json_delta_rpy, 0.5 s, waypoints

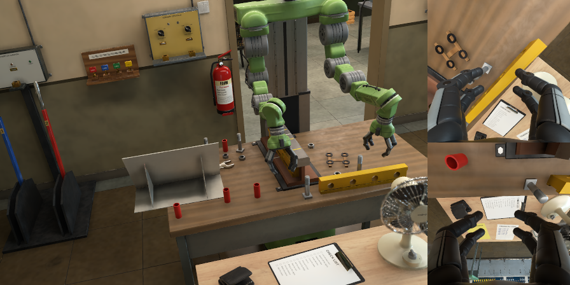R 602 -243 175, 34 0 -94, 0 100 0, 54, tips 18 -35 147, 18 35 147, -18 35 147, -18 -35 147. L 567 196 162, -18 2 -98, 81 57 -14, 56, tips 18 36 147, 18 -36 147, -18 -36 147, -18 36 147. Base. Camera 1937 -650 1099, -87 9 -48, 16 98 -12

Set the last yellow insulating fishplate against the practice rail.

{"right": {"position": {"x": -0.3, "y": -0.5, "z": -1.0}, "rotation": {"roll": 0.0, "pitch": 0.1, "yaw": 0.0}, "thumb": {"thumb_x": 0.0, "thumb_y": -0.1, "thumb_z": 0.0}, "index": {"index_x": 0.0, "index_y": -0.1, "index_z": -0.1}, "middle": {"middle_x": 0.0, "middle_y": 0.2, "middle_z": 0.0}, "ring": {"ring_x": 0.0, "ring_y": 0.2, "ring_z": -0.5}}, "left": {"position": {"x": 22.6, "y": -82.4, "z": -43.2}, "rotation": {"roll": -9.2, "pitch": 2.3, "yaw": -36.9}, "index": {"index_x": 0.0, "index_y": -0.9, "index_z": 0.0}, "middle": {"middle_x": 0.0, "middle_y": -0.9, "middle_z": 0.0}, "ring": {"ring_x": 0.0, "ring_y": 0.9, "ring_z": 0.0}}, "base": {"forward": 0.0, "left": -0.1, "turn_left": 0.0}}
